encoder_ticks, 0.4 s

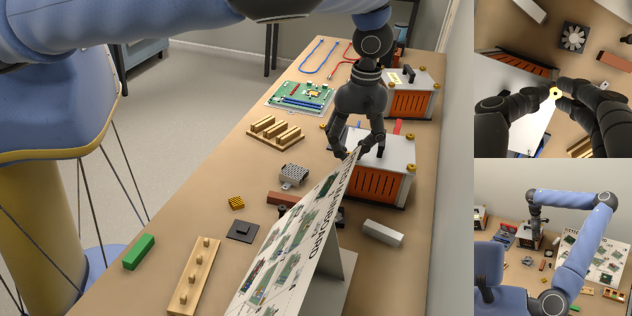R joints 112 37 -115 105 -74 14 -20, 761 -206 136, 1 0 -100, -100 6 -1, 7, tips 0 -16 176, 15 13 177, -15 14 177. Torso joints 649. Base. Camera 463 -979 662, 4 82 -57, 100 -4 1
3327,2465,735,3247,1204,2202,1822,7,0,-16,176,15,13,177,-15,14,177,649,0,0,2048

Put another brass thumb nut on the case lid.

3300,2476,778,3246,1168,2187,2323,0,0,-8,173,15,10,176,-15,8,174,648,0,0,2048
